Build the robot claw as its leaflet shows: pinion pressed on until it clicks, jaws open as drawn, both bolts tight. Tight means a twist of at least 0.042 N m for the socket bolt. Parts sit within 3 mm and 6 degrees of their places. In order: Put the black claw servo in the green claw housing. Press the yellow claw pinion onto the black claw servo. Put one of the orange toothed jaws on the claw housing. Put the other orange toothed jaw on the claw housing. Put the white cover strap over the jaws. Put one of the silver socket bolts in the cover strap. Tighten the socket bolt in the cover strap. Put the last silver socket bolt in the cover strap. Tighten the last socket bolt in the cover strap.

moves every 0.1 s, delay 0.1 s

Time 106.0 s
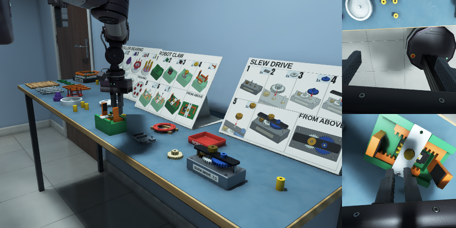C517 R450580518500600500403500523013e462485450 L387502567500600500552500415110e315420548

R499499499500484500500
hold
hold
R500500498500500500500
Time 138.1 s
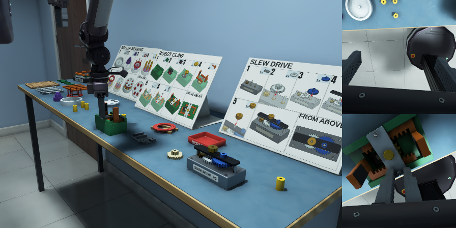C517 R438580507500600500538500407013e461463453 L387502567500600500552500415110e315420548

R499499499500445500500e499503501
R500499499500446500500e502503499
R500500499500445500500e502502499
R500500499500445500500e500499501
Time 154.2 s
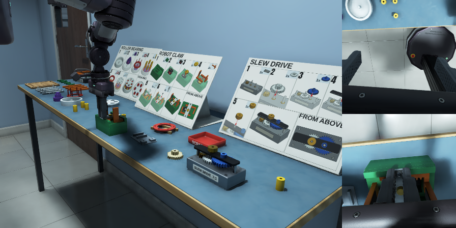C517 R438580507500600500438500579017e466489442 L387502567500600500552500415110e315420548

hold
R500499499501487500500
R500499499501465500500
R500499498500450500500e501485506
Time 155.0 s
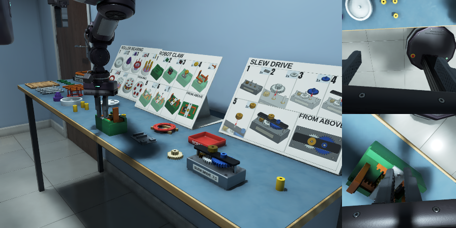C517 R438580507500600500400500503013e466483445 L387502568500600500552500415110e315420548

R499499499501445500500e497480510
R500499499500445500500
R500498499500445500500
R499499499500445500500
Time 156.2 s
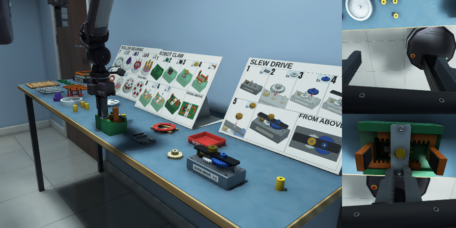C517 R438580507500600500579500439013e462463453 L387502568500600500552500415110e315420548

R499500499500445500500e501502500
R499500499500458500500
R500499499500480500500
hold
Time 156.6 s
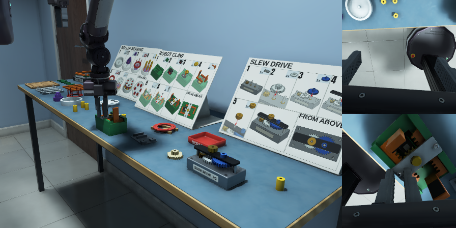C517 R438580507500600500600500510013e461464454 L387502567500600500552500415110e315420548

hold
R500499498501500500487
hold
hold
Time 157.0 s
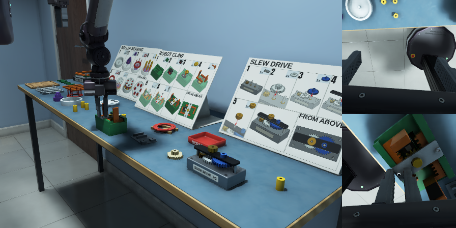C517 R438580507500600500599500515013e461463453 L387502568500600500552500415110e315420548

hold
hold
hold
R500500499500504500500
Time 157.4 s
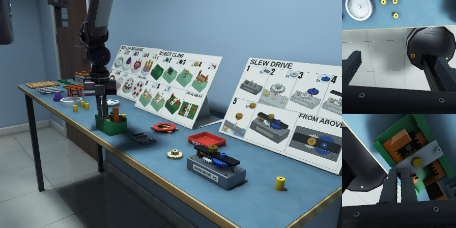C517 R438580507500600501599500515005e461463453 L387502567500600500552500415110e315420548

R500500499500523500500
R500501499500543500500
R500502499500552500500
R499502498500554500500
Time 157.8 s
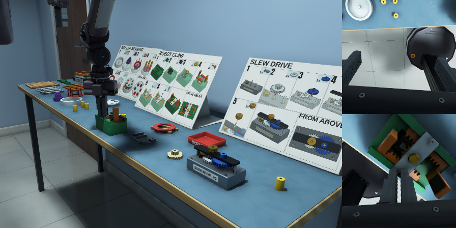C517 R438580507500600500598500481005e463467452 L387502567500600500552500415110e315420548

R499502498500554500500
R499503498500554500500
R499504498500554500500e501519495
R499504498500554500500e500517496
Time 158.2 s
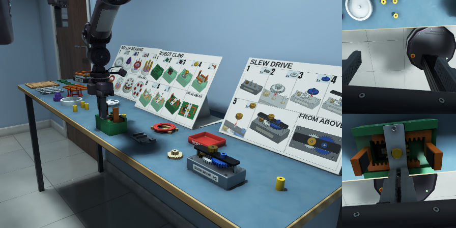C517 R438580507500600500553500415005e466475448 L387502567500600500552500415110e315420548

R499504498500553500500
R499504498500554500500
R499504498500554501500
R499504498500554501500e499515495
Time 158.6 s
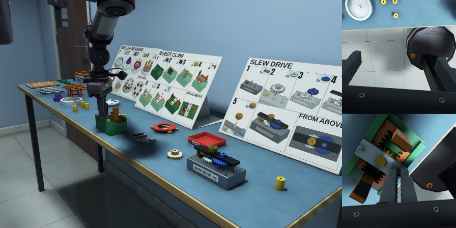C517 R438580507500600500474500403005e466482445 L387502567500600500552500415110e316420548

R499504498500554500500e498507500
R499504498500554500500e498502502
R499504498500553500500e498503502
R499504498500554500500e499501501
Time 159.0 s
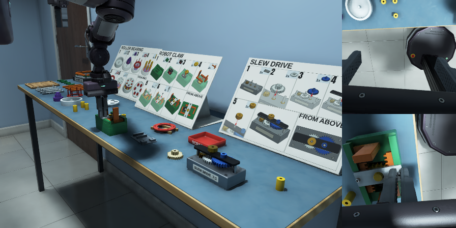C517 R438580507500600500412500453005e466486444 L387502567500600500552500415110e316420548

R500504498500554500500e499502501
R500504498500550500500e499501501
R500504498500532500500e499500501
hold
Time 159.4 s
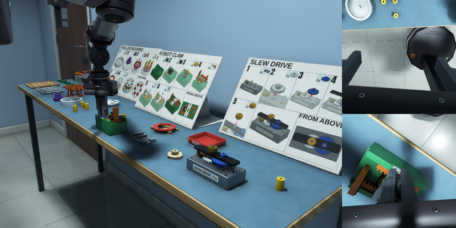C517 R438580507500600500404500529005e466486444 L387502567500600500552500415110e316421548

hold
hold
R500502498
R500500498500500500514
R500500498500500500507
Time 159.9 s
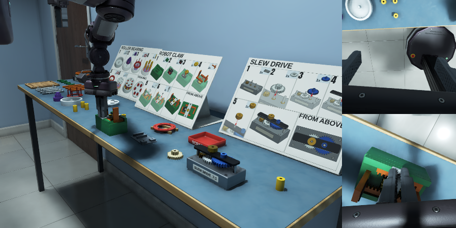C517 R438580507500600500408500539005e466485444 L387502567500600500552500415110e316420548

hold
hold
hold
R499499499
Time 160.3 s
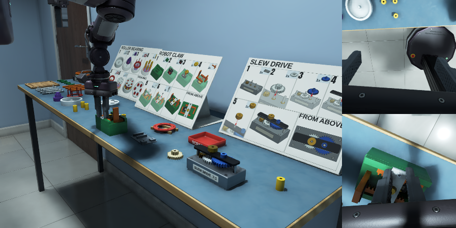C517 R438581507500600500408500539013e466485444 L387502567500600500552500415110e315420548

hold
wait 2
R500486499e502490501
R499471499500500500540e504474503
R496463496500500500540e505463503
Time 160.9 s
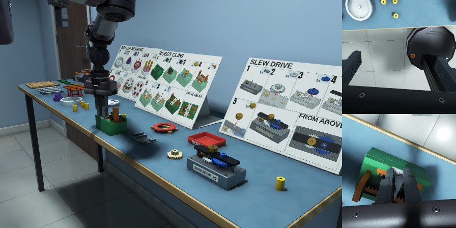C517 R438578507500600500408500539012e467484444 L388502568500600500552500415110e315420548

R492461492500500500540e504460502
R484461485500500500540e502456500 Le503499501
R476462480500500500540e500459498
R474464478500500500532e499463496
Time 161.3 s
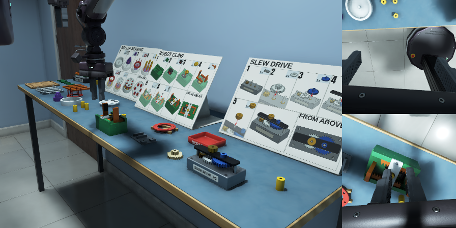C517 R434562504500600501408500539028e469466444 L388502568500600500552500415110e315420548

R476467479e498469496
R481473484e498479497
R487482488e499490498
R493491494e500496499
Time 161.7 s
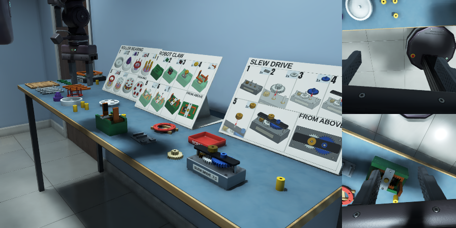C517 R424548495501600501408500539060e468452442 L387502567500600500552500415110e316420548

hold
R499499499
hold
hold
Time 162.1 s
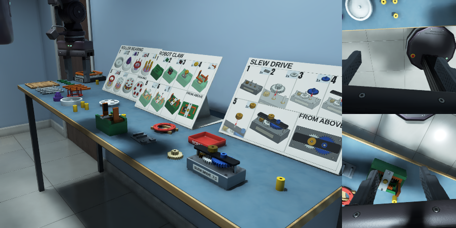C517 R423545494500600500408500539060e468451442 L388502568500600500552500415110e316420548

hold
hold
hold
hold
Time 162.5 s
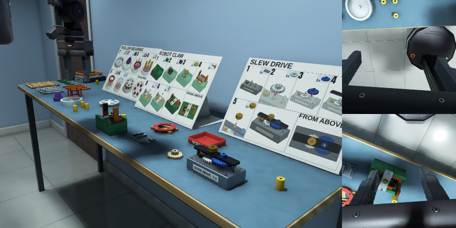C517 R423545494500600500408500539060e468451442 L387502567500600500552500415110e315420548

hold
hold
hold
hold
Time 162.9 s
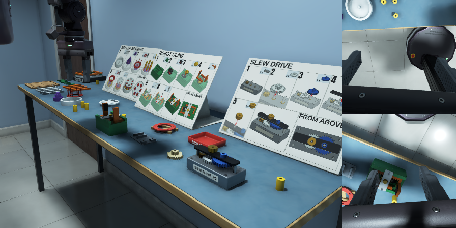C517 R423545494500600500408500539060e468451442 L388502567500600500552500415110e316420548

done
